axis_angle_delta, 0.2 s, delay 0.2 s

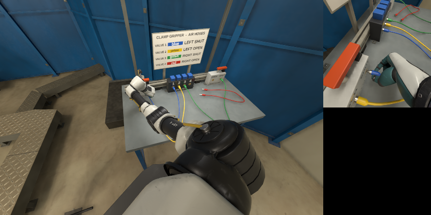R 584 -494 67, 50 -6 -86, -55 -79 -26, 4, tips 16 34 124, 16 60 126, 7 45 63, -10 43 56, -22 41 51. Base. Head -48 49. Camera 46 -63 688, 44 -49 -76, -74 -67 0

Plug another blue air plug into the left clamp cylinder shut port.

position: 0.3 0.0 0.0; rotation: -0.55 -0.79 -0.29 5.2; gripper: 0.0; thumb: 0.2 1.7 -0.6; index: 0.3 -1.8 -0.7; middle: 0.0 0.0 0.1; ring: 0.0 0.0 0.0; little: 0.1 -0.1 0.0
base: 0.0 0.0 0.0
